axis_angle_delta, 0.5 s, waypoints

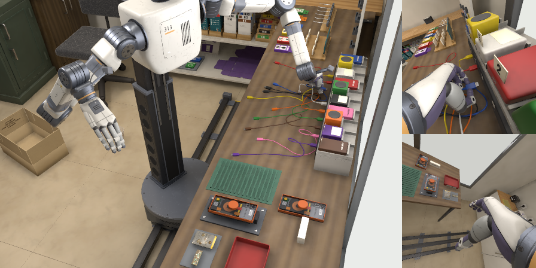R 360 -479 371, 0 0 -100, 100 0 0, 96, tips 15 -12 123, 21 106 124, 4 106 125, -13 107 122, -28 104 102. L 438 592 25, 28 23 -93, 54 -84 -5, 5, tips 18 -33 107, 18 -59 108, 7 -45 64, -10 -43 57, -22 -42 51. Base. Camera 1319 -883 1237, -58 47 -66, 67 74 -6

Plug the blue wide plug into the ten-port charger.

right position: 0.0 0.0 0.0
left position: 1.4 0.8 0.0; rotation: 0.89 0.08 -0.46 0.4; gripper: 0.0; thumb: 0.0 -0.5 -0.2; index: 0.1 0.6 -0.3; middle: 0.0 0.0 0.0; ring: 0.0 0.0 0.0; little: 0.1 0.0 0.0
base: 0.0 0.0 0.0
